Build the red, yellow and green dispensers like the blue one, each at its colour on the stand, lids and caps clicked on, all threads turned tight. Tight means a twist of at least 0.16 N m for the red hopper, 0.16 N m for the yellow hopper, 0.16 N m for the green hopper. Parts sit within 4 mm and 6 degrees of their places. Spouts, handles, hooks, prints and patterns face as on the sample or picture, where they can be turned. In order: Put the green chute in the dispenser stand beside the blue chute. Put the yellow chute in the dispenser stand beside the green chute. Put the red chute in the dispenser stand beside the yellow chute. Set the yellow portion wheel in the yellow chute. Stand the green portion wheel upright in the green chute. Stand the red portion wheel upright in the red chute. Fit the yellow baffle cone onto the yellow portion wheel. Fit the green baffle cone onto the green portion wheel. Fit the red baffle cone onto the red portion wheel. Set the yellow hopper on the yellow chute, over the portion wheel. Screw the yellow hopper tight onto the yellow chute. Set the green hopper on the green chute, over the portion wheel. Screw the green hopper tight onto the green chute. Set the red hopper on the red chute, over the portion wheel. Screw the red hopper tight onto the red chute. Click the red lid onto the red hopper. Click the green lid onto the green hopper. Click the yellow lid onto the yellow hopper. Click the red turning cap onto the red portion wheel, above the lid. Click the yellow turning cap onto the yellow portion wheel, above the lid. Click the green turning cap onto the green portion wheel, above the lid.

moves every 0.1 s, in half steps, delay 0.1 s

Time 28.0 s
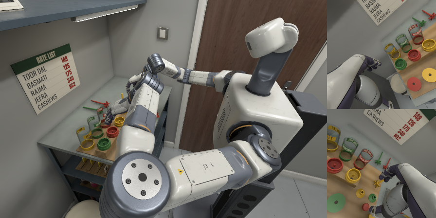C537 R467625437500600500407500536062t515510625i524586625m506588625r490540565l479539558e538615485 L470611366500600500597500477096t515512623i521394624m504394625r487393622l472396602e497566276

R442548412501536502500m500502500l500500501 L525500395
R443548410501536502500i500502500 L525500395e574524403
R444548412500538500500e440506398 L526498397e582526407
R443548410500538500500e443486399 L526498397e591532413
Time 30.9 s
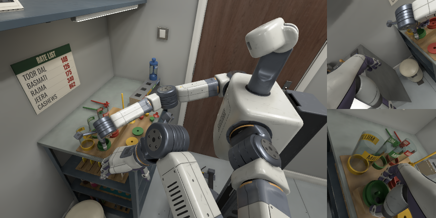C537 R434665388500600500455500589055t515509625i524579626m506579626r490541566l479539560e512607416 L483611316500600500597500477096t515512623i521394624m504394625r487393622l472396602e541584237

Rt500501500i500499500m500499500
R500498500t500511499i499495499m500494498r500500499l500500499
R500488500t501522497i499489498m500489497r500500497l501500497
R500474500t501530495i499485498m500485496
R500458500i499486498r500500497
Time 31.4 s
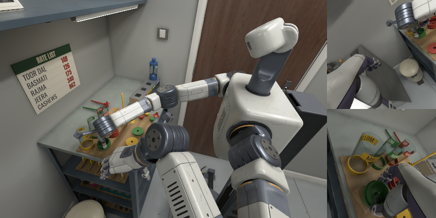C537 R434662388500600500455500589053t515511625i524578625m506580626r490540563l479539557e512606417 L483611316500600500597500477096t515512623i521394624m504394625r487393622l472396602e541584237

R500450500t502530494i499484497m500482495r500500497l501500498
R500454500l501500498e493472507
R500468500r500500497l500500498e493474505
R500482500i498485497r500500497l500500498e496484501 L500500500
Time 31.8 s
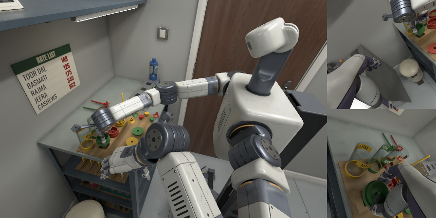C537 R434654388500600500455500589052t515511624i524577625m506579626r490540561l479539555e510601418 L483611316500600500597500477096t515512623i521394624m504394625r487393622l472396602e541584237

Re497494499
Rr500501497l500501498
hold
R501498502
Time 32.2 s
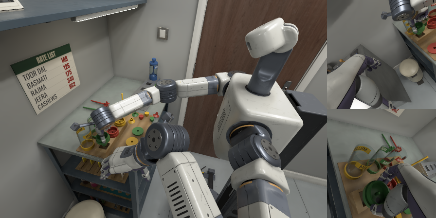C537 R434653388500600500455500589052t515511624i524577625m506579626r490541557l478540553e510600418 L483611316500600500597500477096t515512623i521394624m504394625r487393622l472396602e541584237

R503488515t504530494r500501499l500501499
R507476532e493484543
R513458554500502500500e494466572
R521446573r499501499l500501499e497464592
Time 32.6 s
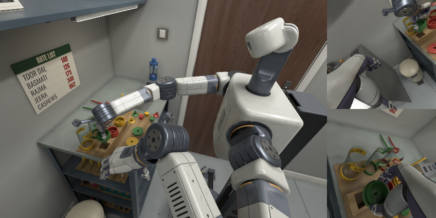C537 R436648394500600500455500589052t516511624i524577625m506579626r490542557l478541552e509597427 L483611316500600500597500477096t515512623i521394624m504394625r487393622l472396602e541584237

R523438583e502452598
R527434588500502500500e511452601
R527442593e517462595 Le500502500
R528448597e524472595
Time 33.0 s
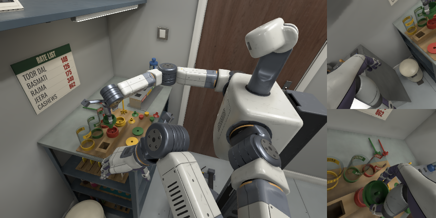C537 R441635412499600500456500590052t516511624i524577625m506579626r489542556l478542551e511588448 L483611316500600500597500477096t515512623i521394624m504394625r487393622l472396602e541584237

R529466602501502497500e529484592
R528478604e537488589
R530492608500502500500e542496590
R532502609500502500500e548502588
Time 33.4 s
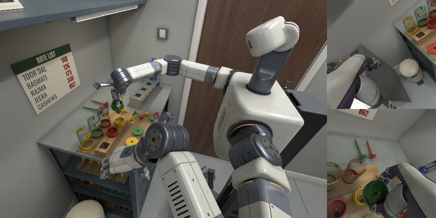C537 R447630434500600500457500590052t516511624i524577625m506579626r489542556l478542551e519586468 L483611316500600500597500477096t515512623i521394624m504394625r487393622l472396602e541584237

R530504608500502500500e551504581
R530508608e554504575
R530508608500502500500e555502569
R530508608502504499500e557500562
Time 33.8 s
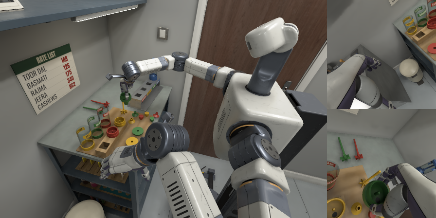C537 R454632456500600500458500591052t516511624i524577625m506579626r489542556l478542551e531586484 L483611316500600500597500477096t515512623i521394624m504394625r487393622l472396602e541584237

R530508608
R530510608500502500500
R532508609
R530508608500502500500
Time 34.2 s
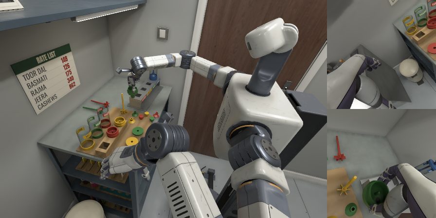C537 R460633479500600500460500592052t516511624i524577625m506579626r489542556l478542551e544588496 L483611316500600500597500477096t515512623i521394624m504394625r487393622l472396602e541584237

R530508608
R530508608501502502500
R530508608
R532508609500502500500
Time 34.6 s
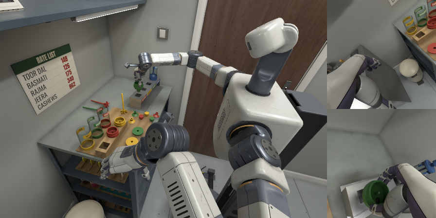C537 R466635502499600501461499592052t516511624i524577625m506579626r489542556l478542551e556589504 L483611316500600500597500477096t515512623i521394624m504394625r487393622l472396602e541584237

R532506609500502500500
R530506608e544498518
R532508609503502501500e540494516
R531510605
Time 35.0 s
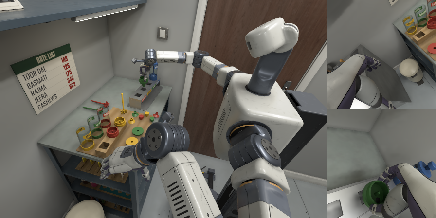C537 R473637525500600501462499592052t516511624i524577625m506579626r489542556l478542551e566589508 L483611316500600500597500477096t515512623i521394624m504394625r487393622l472396602e541584237

R529508602500504500500t501530494r500501500
R525508592
R518520561
R509528528
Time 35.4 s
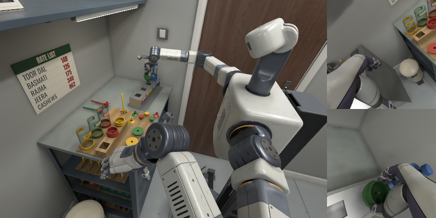C537 R478640543500600500463500593052t515511624i524577625m506579626r490543556l478542551e570590509 L483611316500600500597500477096t515512623i521394624m504394625r487393622l472396602e541584237

R503518508
hold
hold
R500500500
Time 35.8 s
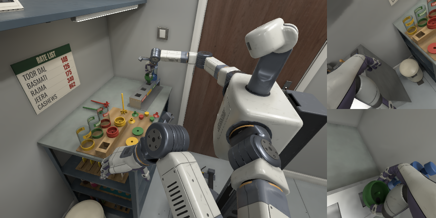C537 R478642544500600501464499593052t515511624i524577625m506579626r490543556l478542551e571591509 L483611316500600500597500477096t515512623i521394624m504394625r487393622l472396602e541584237

R500502500
R500514500501500502500
R499526498
R500536500
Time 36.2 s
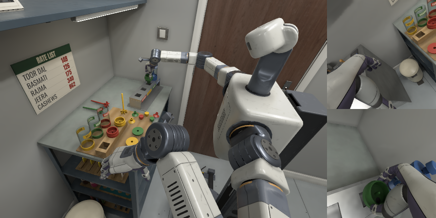C537 R478645544499600501464498593052t515511624i524577625m506579626r490543556l478542551e571592509 L483611316500600500597500477096t515512623i521394624m504394625r487393622l472396602e541584237

R500538500
R500534500t503530494
R500530500
R500526500
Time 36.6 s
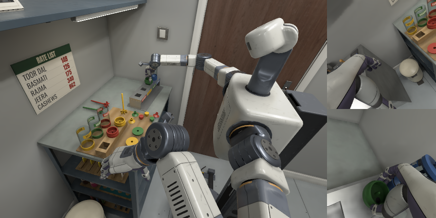C537 R478652544499600501464499593052t515511624i524577625m506579626r490543556l478542551e570595509 L483611316500600500597500477096t515512623i521394624m504394625r487393622l472396602e541584237

R500520500
R500512500
hold
hold
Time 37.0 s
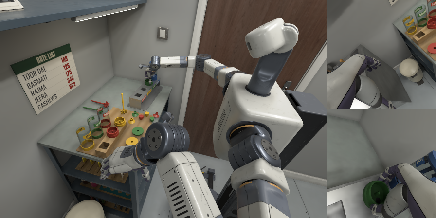C537 R478655544499600501464498593052t515511624i524577625m506579626r490543556l478542551e570596509 L483611316500600500597500477096t515512623i521394624m504394625r487393622l472396602e541584237

R500502500500498500500t501515499i499492499m500491498
R500500500500496500500t500499500i500499500m500499500
Rt500498500i500502500m500502500e501490502
Rt500496500i500504500m500505500
Rt500491500i500512500m500511500r500499502l500499501
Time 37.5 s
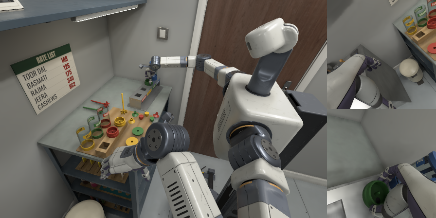C537 R478655544499600501462498592056t515508624i524579625m506580626r490543556l478542551e570594509 L483611316500600500597500477096t515512623i521394624m504394625r487393622l472396602e541584237

R500498500i500512500r500500504l501498505
R500482500t500496500i500508500r500499504l500499503
R499464496t500501500r500498506l501498506
R495456475500492500500r500498505
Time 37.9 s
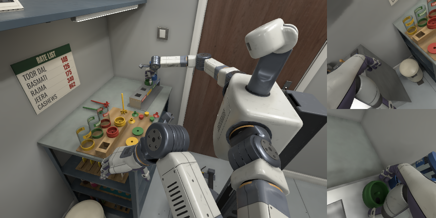C537 R478653544499600501462498592074t515501624i524590626m506590626r490542560l478540554e571593509 L483611316500600500597500477096t515512623i521394624m504394625r487393622l472396602e541584237

R491460448500482500500r500499504
R486476420500472500500l501500502
R482490400499464498500r500500502
R480500393499462498500
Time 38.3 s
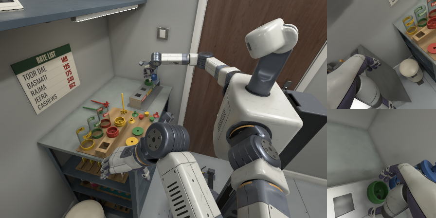C537 R476646532499600501449498586072t515503624i524590626m506590626r490541565l479539559e573592510 L483611316500600500597500477096t515512623i521394624m504394625r487393622l472396602e541584237

R481502392500462500500l500500501
R480502390500462500500e494494499
R481500392499462498500
R480498393499462498500
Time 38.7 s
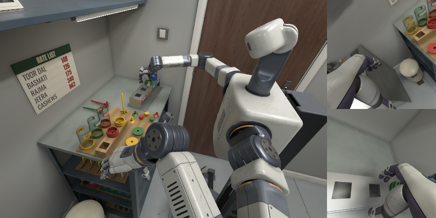C537 R472646509499600501427498568072t515503624i524590626m506590626r490540566l479539560e572592509 L483611316500600500597500477096t515512623i521394624m504394625r487393622l472396602e541584237

R480500393499462498500
R480500393500462500500
R480502390498460501500
R481500392497460499500e465498488
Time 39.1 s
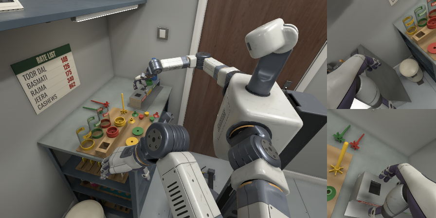C537 R468646486499600501411499546072t515503624i524590626m506590626r490540566l479539560e566593508 L483611316500600500597500477096t515512623i521394624m504394625r487393622l472396602e541584237

R480500390499462498500
R478500391500462500500
R478502394500462500500
R471506398499462498500
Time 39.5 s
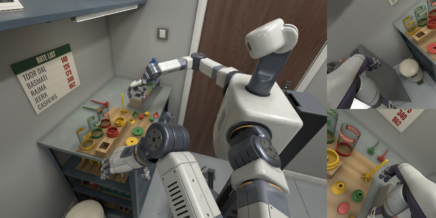C537 R464646463499600501402499519072t515503624i524590626m506590626r490540566l479539560e557594504 L483611316500600500597500477096t515512623i521394624m504394625r487393622l472396602e541584237

R463510404499462498500e440506466
R453514411498462501500e441504463
R446520414498462501500e435508455
R438526424500464500500e437514451
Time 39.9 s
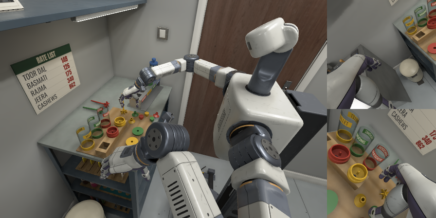C537 R455648443500600500400500491072t515503624i524590626m506590626r490540566l479539560e543595495 L483611316500600500597500477096t515512623i521394624m504394625r487393622l472396602e541584237

R439526435500468500500e439518447
R457530459498478501500e463516464
R480532482498490501500
R496522498
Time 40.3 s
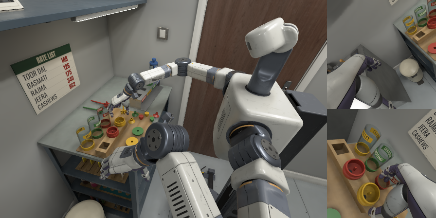C537 R445654431500600500404500471072t515503624i524590626m506590626r490540566l479539560e535598487 L483611316500600500597500477096t515512623i521394624m504394625r487393622l472396602e541584237

hold
hold
hold
R498512501
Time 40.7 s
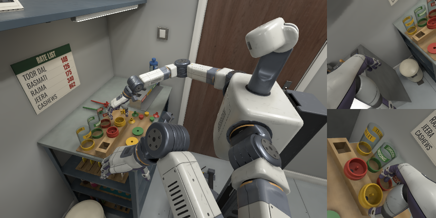C537 R445656431500600500404500471072t515503624i524590626m506590626r490540566l479539560e535599487 L483611316500600500597500477096t515512623i521394624m504394625r487393622l472396602e541584237

R498524501
R500530500
R500528500t500505500i499496500m500495500
R500528500
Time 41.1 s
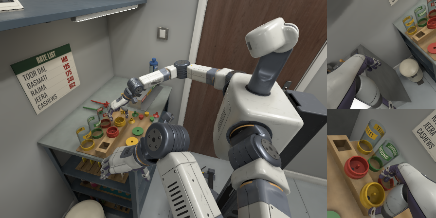C537 R444661431500600500404500471072t515503624i524590626m506590626r490540566l479539560e535602487 L483611316500600500597500477096t515512623i521394624m504394625r487393622l472396602e541584237

R500524500i500496500
R500514500t499504500i500496500m500495500
Rt499504500i500496500m500495500
Rt500504500i500495500m500495500
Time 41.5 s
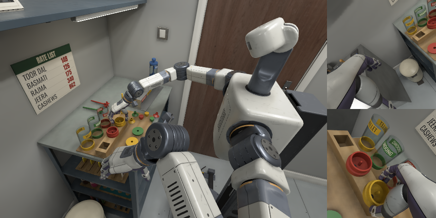C537 R444665432500600500404500471061t515509624i524585626m506584626r490540566l479539560e535603486 L483611316500600500597500477096t515512623i521394624m504394625r487393622l472396602e541584237

Rt500504500i500495500m500494500
Rt500504500i500495500m500494500
Rt500499500i500495500
Rt500506500i500498500m500497499
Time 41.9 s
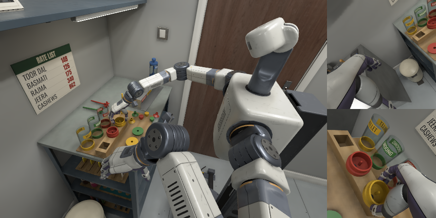C537 R444665431500600500404500471054t515510625i524579626m506579626r490540566l479539560e535603486 L483611316500600500597500477096t515512623i521394624m504394625r487393622l472396602e541584237

R500498500t501519498i499494499m500493498r500500497l500500498
R500488500t502530495i499489498m500488496l501500497
R500474500t502531494i499487498m500486496r500500497
R500458500t502531494i499485498m500483495r500500497l501501497
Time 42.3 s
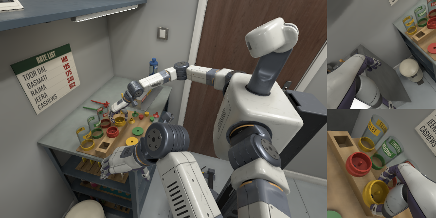C537 R444662431500600500404500471052t515512624i524579625m506580626r490540563l479539557e535602487 L483611316500600500597500477096t515512623i521394624m504394625r487393622l472396602e541584237

R500448500r500500497
R500454500t503530494l501501498
R500468500r500501497l500500498e501478504
R500484500
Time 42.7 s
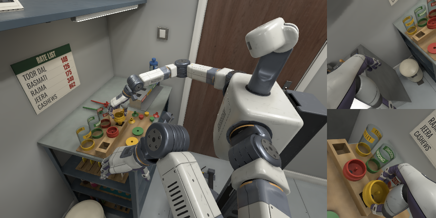C537 R444653431500600500404500471052t514512624i524579625m506580626r490541560l479540555e535598487 L483611316500600500597500477096t515512623i521394624m504394625r487393622l472396602e541584237

R500494500r500501497l500500498
hold
hold
R509494516r500501498l500501498
R521486534
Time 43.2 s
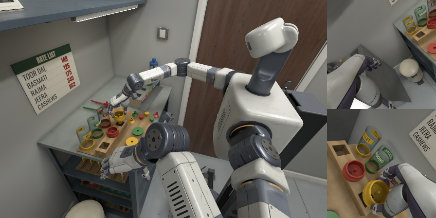C537 R445653432500600500404500471052t514512624i524579625m506580626r490541558l479540553e535597488 L483611316500600500597500477096t515512623i521394624m504394625r487393622l472396602e541584237

R534476557500502500500
R545470573
R554466586500504500500
R556466588
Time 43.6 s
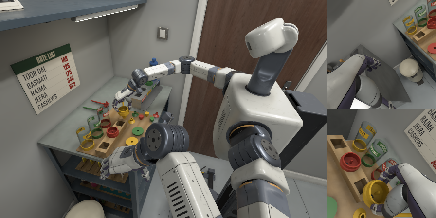C537 R452648444500600500404500473052t514512624i524579625m506580626r490542556l478541551e547595498 L483611316500600500597500477096t515512623i521394624m504394625r487393622l472396602e541584237

R553468592500504500500e578478546
R550470594t504531494r499501500l500501500
R542474597502502499500
R536480602502502499500
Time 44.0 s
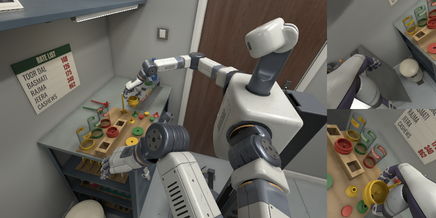C537 R463641464499600500403499475052t515512625i524579625m506580626r490543556l478541551e563591507 L483611316500600500597500477096t515512623i521394624m504394625r487393622l472396602e541584237

R526486608500504500500
R517492610
R511496611500504500500e530496508
R508498611e519492506
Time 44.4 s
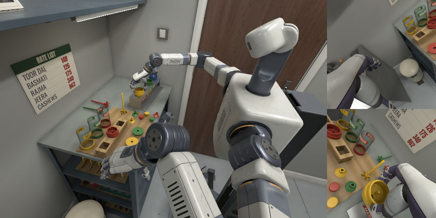C537 R468638487499600500403499477052t515512625i524579626m506580626r489543556l478542551e573591510 L483611316500600500597500477096t515512623i521394624m504394625r487393622l472396602e541584237

R507500609502504499500
R505500610
R504500604500504500500
R505504596
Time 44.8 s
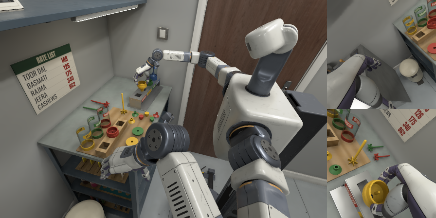C537 R470638510499600501402500479052t515512625i524579626m506580626r489543556l478542551e574591510 L483611316500600500597500477096t515512623i521394624m504394625r487393622l472396602e541584237

R505514564
R502522530
R500520507
hold
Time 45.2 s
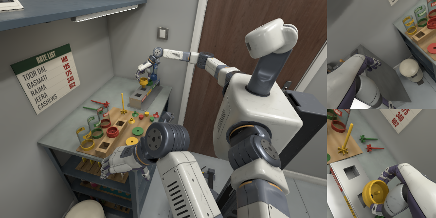C537 R470642521500600500402500480052t515512625i524579626m506580626r489543556l478542551e573593510 L483611316500600500597500477096t515512623i521394624m504394625r487393622l472396602e541584237

R500500500
hold
R501502502
R500514500
R500526500500502500500
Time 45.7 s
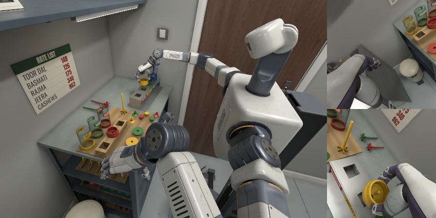C537 R470642521499600501402499480052t515512625i524579626m506580626r489543556l478542551e573593510 L483611316500600500597500477096t515512623i521394624m504394625r487393622l472396602e541584237

R500536500
R500538500
R500536500
R500530500501500502500
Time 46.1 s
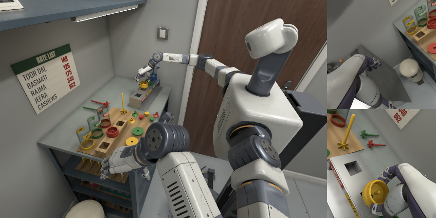C537 R470650521500600501402500481052t515512625i524579626m506580626r489543556l478542551e573596509 L483611316500600500597500477096t515512623i521394624m504394625r487393622l472396602e541584237

R500526500
R500522500
R500512500
Re496494501
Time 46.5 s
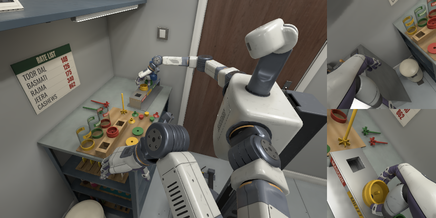C537 R470655521499600501402499481052t515512625i524579626m506579626r489543556l478542551e573597509 L483611316500600500597500477096t515512623i521394624m504394625r487393622l472396602e541584237

hold
hold
R500502500500498500500t503523496i499489498m499487497
R500500500t501508499i500496499m500496499
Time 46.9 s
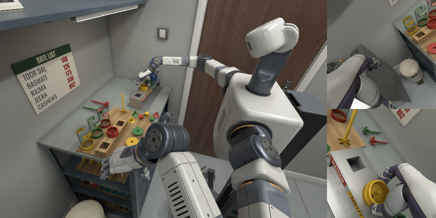C537 R470655521499600501402499481052t515512625i524579626m506579626r489543556l478542551e573596509 L483611316500600500597500477096t515512623i521394624m504394625r487393622l472396602e541584237

Rt500499500i500501500m500501500
Rt500497500i500503500m500504500
Rt500495500i500505500m500506500
R500496500t500491500i499511500m500510500r500498503l501498502
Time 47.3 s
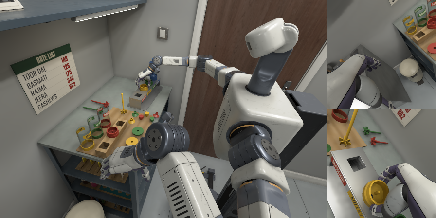C537 R470655521499600501402499480058t515509624i524582625m506583626r489543556l478542551e573596509 L483611316500600500597500477096t515512623i521394624m504394625r487393622l472396602e541584237

R500482500i499509500r501497504l500499503
R499466496t500496500i500505500r500499505l501498506
R499456477i500501500r500500503l500499503
R497458453500498500500r500500502l500500502
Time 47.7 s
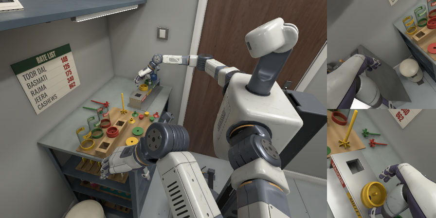C537 R470649520499600501402499480073t515502624i524590625m506590626r490541561l478540556e574595510 L483611316500600500597500477096t515512623i521394624m504394625r487393622l472396602e541584237

R494474424t500501500r500500502l500500502
R492490404499498498500r500500502
R490500393499498498500r500500502
R490500393r500500502l501500502e486492497
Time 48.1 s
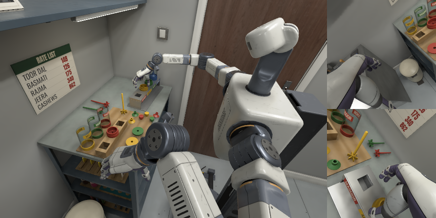C537 R469646501499600501402500479073t515503624i524591625m506590626r490541563l478540558e574593510 L483611316500600500597500477096t515512623i521394624m504394625r487393622l472396602e541584237

R490500390500498500500r500500502e482494495
R491500395500496500500r500500502e477494494
R490502393l500499501
R488502394
